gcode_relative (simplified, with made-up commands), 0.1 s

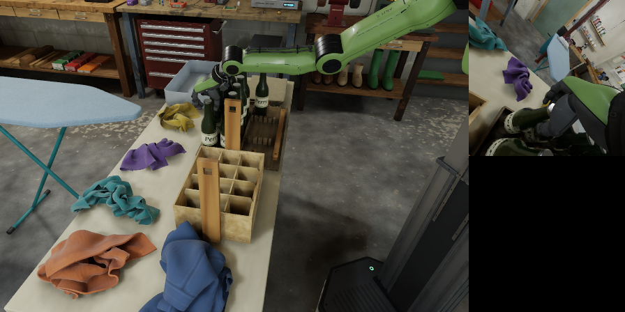R 593 -545 218, -15 -19 -97, 80 -60 0, 42, tips 15 18 124, 24 75 125, 6 75 125, -10 40 66. Base. Camera 815 434 773, -25 -75 -61, -95 31 1

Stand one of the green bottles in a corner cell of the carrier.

G91 G1 X0.0 Y-0.1 Z-0.4 A0.0 B0.0 C0.0 S41.9
